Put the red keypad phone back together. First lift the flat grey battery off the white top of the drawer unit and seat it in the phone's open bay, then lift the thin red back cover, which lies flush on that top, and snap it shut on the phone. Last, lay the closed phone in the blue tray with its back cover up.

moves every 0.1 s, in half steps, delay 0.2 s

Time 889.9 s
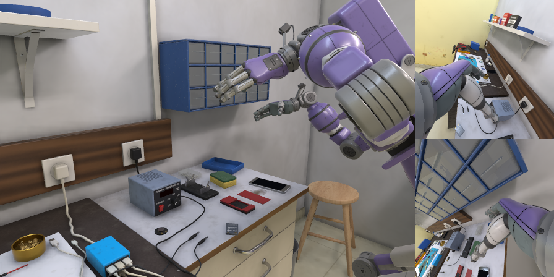C514 R567549552440529425425511565096t515488623i521606624m504606625r487607622e664585547 L517513429439562550565503576096t515512623i521394624m504394625r487393622e566513356

hold
Lm500502500
Li498500500m500519499r500511501
Li496500500m500544485r500542494
Li495500500m502554462r502563467
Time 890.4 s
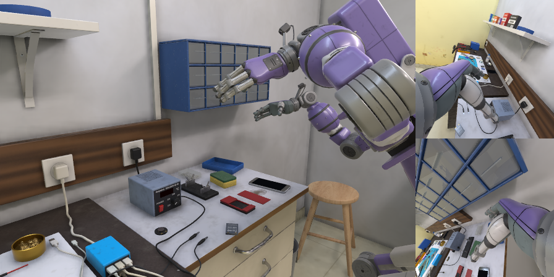C514 R567549552440529425425511565096t515488623i521606624m504606625r487607622e664585547 L517513429439562549565503576096t515512623i521394624m504400625r487396622e566513356

Lm502540457r503550448
Li498500500m502517470r502522457
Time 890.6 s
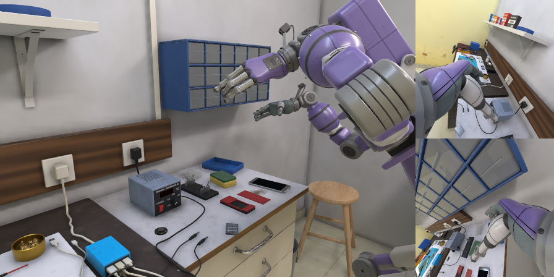C514 R567549552440529425425511565096t515488623i521606624m504606625r487607622e664585547 L517513429439562549565503576080t515512623i517394624m504440608r488439613e566513356

Lr501503477
Lm500501494
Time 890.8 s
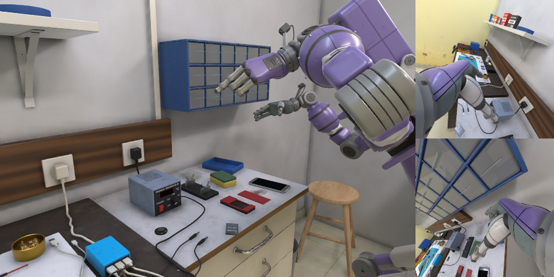C514 R567549552440529425425511565096t515488623i521606624m504606625r487607622e664585547 L517513429439562549565503576071t515512623i516395624m506456580r490461572e566513356

Li500501500m500500495r500499496
L498502500502498498500t500494502i500506502
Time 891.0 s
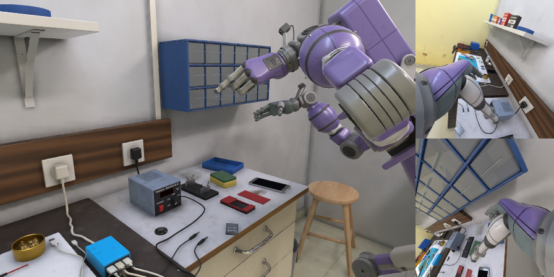C514 R567549552440529425425511565096t515488623i521606624m504606625r487607622e664585547 L517513429439562549565503576072t515512623i515395624m506457578r490460568e566513356

L496508499503498496500t500489501i500511501e506496497
L492518497509494491500t500489501i500515498e513492494
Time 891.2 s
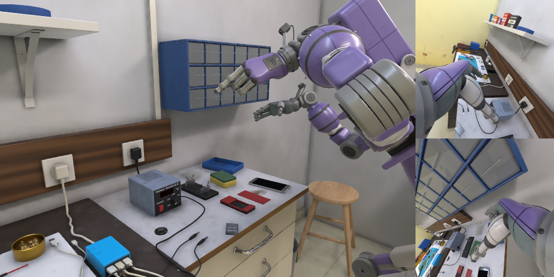C514 R567549552440529425425511565096t515488623i521606624m504606625r487607622e664585547 L517513429439562549564502576070t515511623i515397624m506457574r490460566e566512356

L487526494512490484500t500490499i500511495e515488494
L481536492518486480500t500491495i500510488e516488496
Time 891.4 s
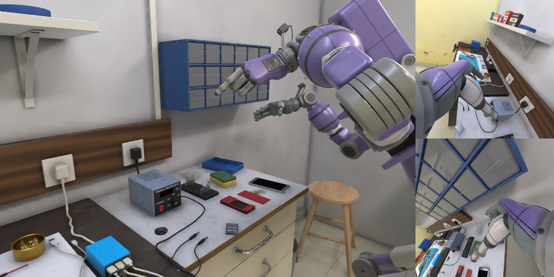C514 R567549552440529425425511565096t515488623i521606624m504606625r487607622e664585547 L516516429441563550562496578053t515501625i515410624m506457574r490460566e568512356

L477542491521484475500t500489489i501511485e508496497
L477546491521482473500t501488484i501511488e502500498
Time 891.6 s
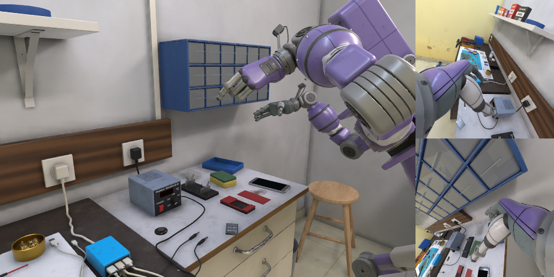C514 R567549552440529425425511565096t515488623i521606624m504606625r487607622e664585547 L515518428443564551559489580045t515496623i516415619m506457574r490460566e569510355

L479548493521482473500t500490487i500503494e502494500
L481550494521480473500t500495493i500503499e500496500
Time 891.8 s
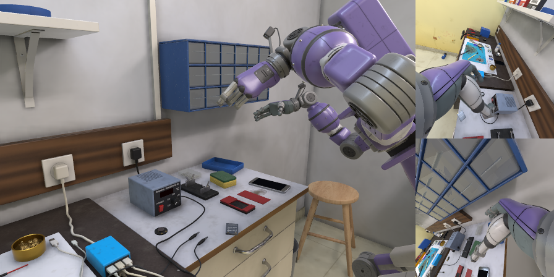C514 R567549552440529425425511565096t515488623i521606624m504606625r487607622e664585547 L512523427445565553553478582033t516488614i516423609m506457574r490460566e569511355

L483550492519480473500t500497497
L483554494519480473500i500501500
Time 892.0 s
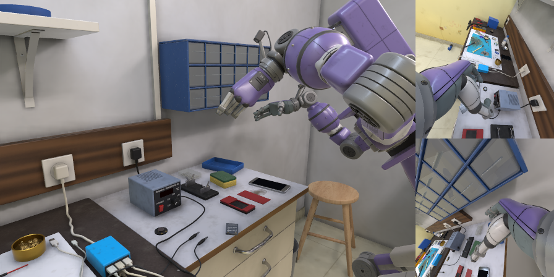C514 R567549552440529425425511565096t515488623i521606624m504606625r487607622e664584547 L510528427448566554544467583028t516483607i516424608m506457574r490460566e569510355

L485554496517478474500t501494498i501504498m500500499r500500499
L487552496515478474500t500498500i500501500m500500501r500500501
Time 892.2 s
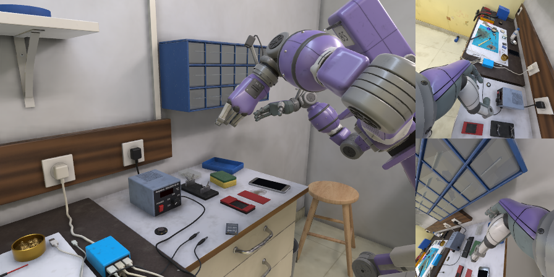C514 R567549552440529425425511565096t515488623i521606624m504606625r487607622e664585547 L509534426451567555534457584026t516482606i516426608m506457574r490460566e568512355

L490552497515478472500t500497500i501504499m500500499r500500499
L490554499515476472500t500494499i501507498m500500497r500500497
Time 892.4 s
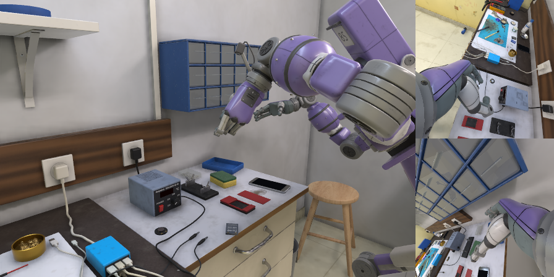C514 R567549552440529425425511565096t515488623i521606624m504606625r487607622e664585547 L508539426453569555524450583022t517479606i517428607m506457574r490460566e566513356

L492556499513476472500t500501500i500499500m500500501r500501500
L494556499511476472500m500500502r500500502
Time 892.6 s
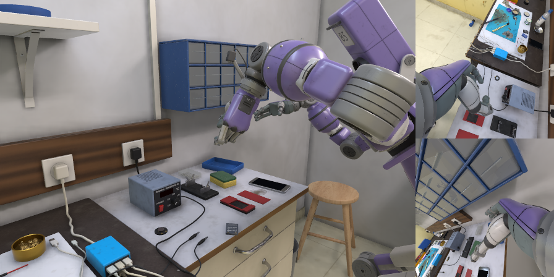C514 R567549552440529425425511565096t515488623i521606624m504606625r487607622e664585547 L507545426455571555511443582018t516477606i517431606m506457573r490459565e564515357

L496556501511474472500t500504501i499495502m500500502r500500502
L498556500509474473500
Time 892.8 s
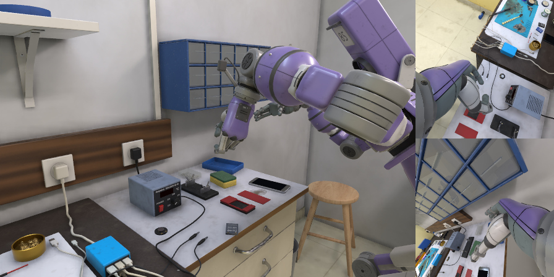C514 R567549552440529425425511565096t515488623i521606624m504606625r487607622e664585547 L506551426458573554498440580021t516478606i517428607m506457574r490460565e562516358

L500554500509474473500
L502552502507474473500
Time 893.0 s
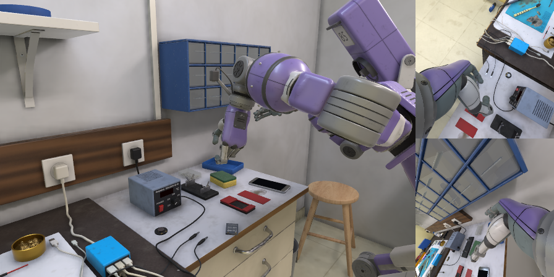C514 R567549552440529425425511565096t515488623i521606624m504606625r487607622e664585547 L506557426460575553485438577023t516479606i517427608m506457574r490460566e559518359

L504554501505472473500
L504554501501472474500
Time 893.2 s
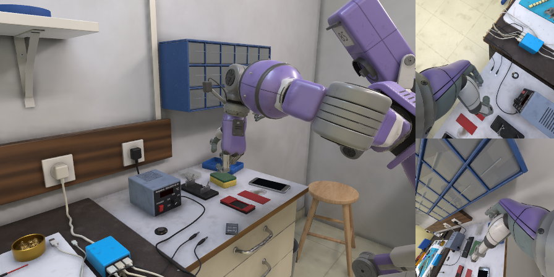C514 R567549552440529425425511565096t515488623i521606624m504606625r487607622e664585547 L506562426462577551472438573023t516479606i516427608m506457574r490460566e557521361

L506554501501472474500
L508552503499472474500
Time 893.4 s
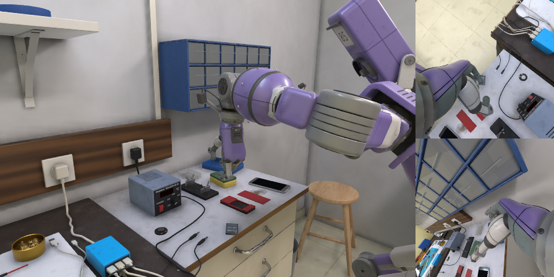C514 R567549552440529425425511565096t515488623i521606624m504606625r487607622e664585547 L507568426465580548459441569023t516479606i516427608m506457574r490460566e555524362

L508550501497472474500
L510550503495470474500
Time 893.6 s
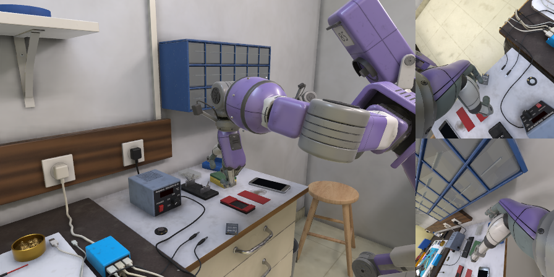C514 R567549552440529425425511565096t515488623i521606624m504606625r487607622e664585547 L508574426468584545447445564023t516479606i516427608m506457574r490460566e552528364

L510548501495472474500
L514548500493470475500
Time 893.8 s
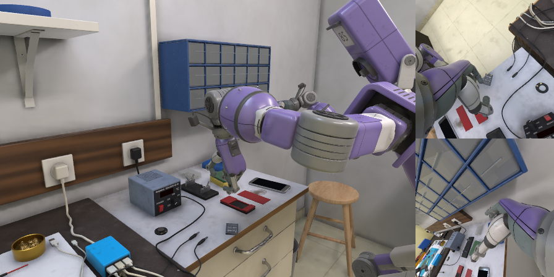C514 R567549552440529425425511565096t515488623i521606624m504606625r487607622e664585547 L509579426471587540435452559023t516479606i516427608m506457574r490460566e550533366

L512546498491472477500e484540520
L514544498489470477500
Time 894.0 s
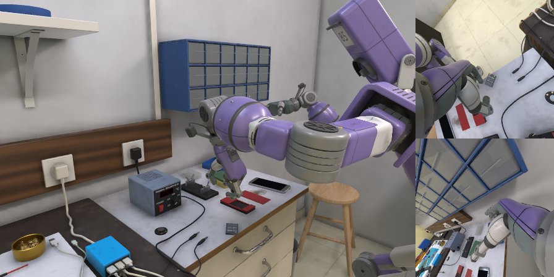C514 R567549552440529425425511565096t515488623i521606624m504606625r487607622e664585547 L510584426476590535425459553023t516479606i516427608m506457574r490460566e548538368

L514540498487470477500
L516538498485470478500
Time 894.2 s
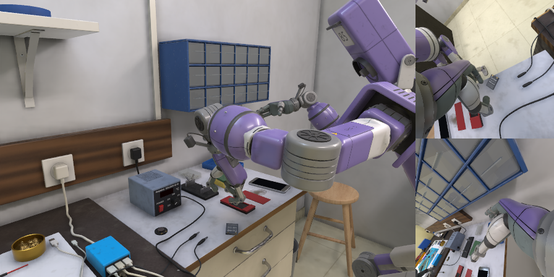C514 R567549552440529425425511565096t515488623i521606624m504606625r487607622e664585547 L512589425480593530417468546023t516479606i516427608m506457574r490460566e547542370

L514536496483472480500
L513534494482472482500e492522517
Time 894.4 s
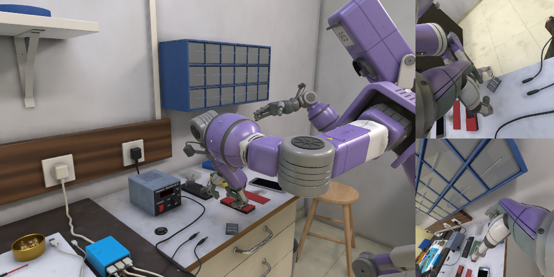C514 R567549552440529425425511565096t515488623i521606624m504606625r487607622e664585547 L514593425485596523410477538023t516479606i516427608m506457574r490460566e546546372

L513532494482472482500e492518517
L511528495482474484500e494516515
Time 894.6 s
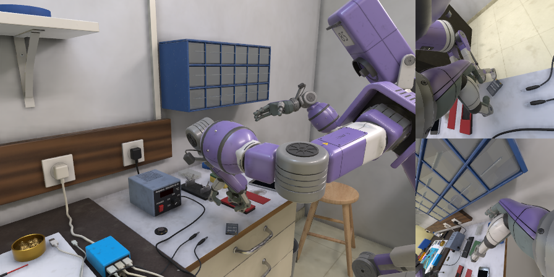C514 R567549552440529425425511565096t515488623i521606624m504606625r487607622e664585547 L515597424490598515406486530023t516479606i516427608m506457574r490460566e545549374

L511524495482476486500e494510513
L507518495487482490500e495504509
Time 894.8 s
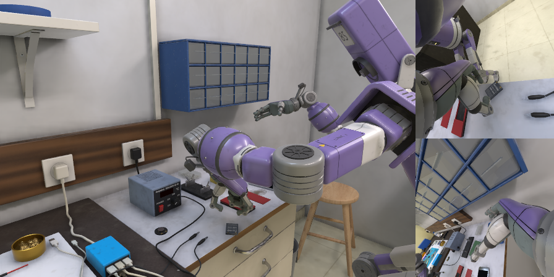C514 R567549552440529425425511565096t515488623i521606624m504606625r487607622e664584547 L517600423496600506402494519023t516479606i516427608m506457574r490460566e544550375

L506510497491488493500
L504506498
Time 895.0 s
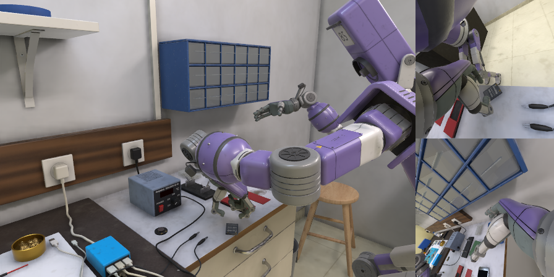C514 R567549552440529425425511565096t515488623i521606624m504606625r487607622e664585547 L518602422498600502401498515023t516479606i516427608m506457574r490460566e543551376

L502502498498498498500
hold
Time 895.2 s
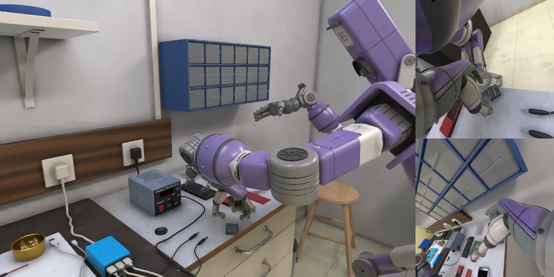C514 R567549552440529425425511565096t515488623i521606624m504606625r487607622e664585547 L518602422500600500401500512023t516479606i516427608m506457574r490460566e543551377

hold
hold
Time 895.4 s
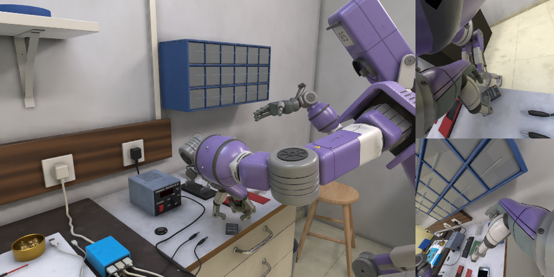C514 R567549552440529425425511565096t515488623i521606624m504606625r487607622e664585547 L518602422500600500401500512023t516479606i516427608m506457574r490460566e543551377

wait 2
L498516500
L498532500500498500500
L498538500
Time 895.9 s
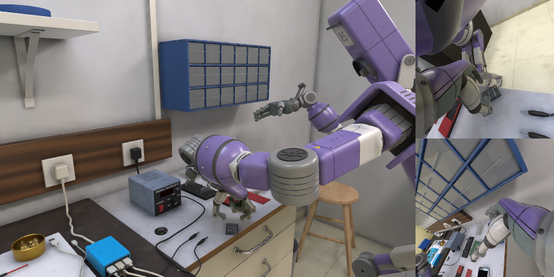C514 R567549552440529425425511565096t515488623i521606624m504606625r487607622e664585547 L518603422500600500401500512023t516479606i516427608m506457574r490460566e543552377

L500532500
L500522500
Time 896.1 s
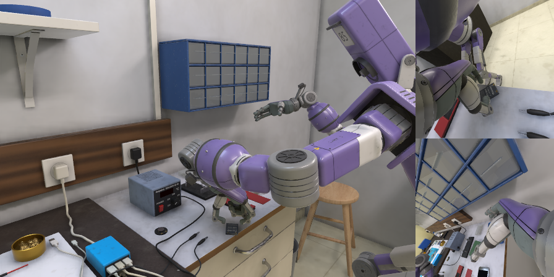C514 R567549552440529425425511565096t515488623i521606624m504606625r487607622e664585547 L518607422500600500401500511023t516479606i516427608m506457574r490460566e543553377

L500512500
hold
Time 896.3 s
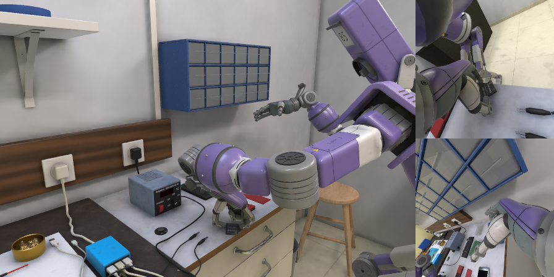C514 R567549552440529425425511565096t515488623i521606624m504606625r487607622e664585547 L518610422500600500401500511023t516479606i516427608m506457574r490460566e543554378

hold
Lt500497500i500503500
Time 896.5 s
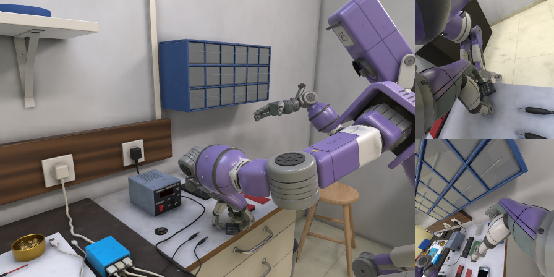C514 R567549552440529425425511565096t515488623i521606624m504606625r487607622e664585547 L518610422500600500401500511023t516479606i517427607m506457574r490460566e543554378

Lt501495500i501505500
hold
Li501505500
Lt500501500i500501500
